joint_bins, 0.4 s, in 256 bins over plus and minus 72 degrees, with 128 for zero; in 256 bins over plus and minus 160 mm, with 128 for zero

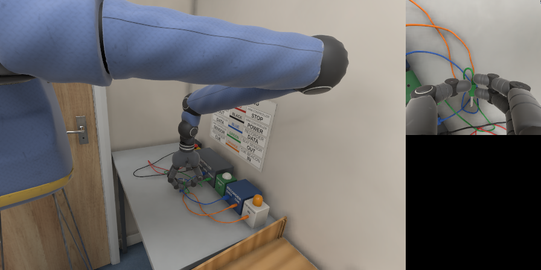R joints 91 27 -118 121 -65 -13 33, 562 -77 67, 0 1 -100, -84 54 0, 3, tips 0 -15 159, 15 8 161, -15 13 161. Torso joints 826. Base. Camera 103 -672 612, 62 69 -37, 76 -64 9

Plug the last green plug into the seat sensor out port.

125 135 132 122 125 130 188 0 128 130 127 128 126 127 128 126 127 127 128 128 128
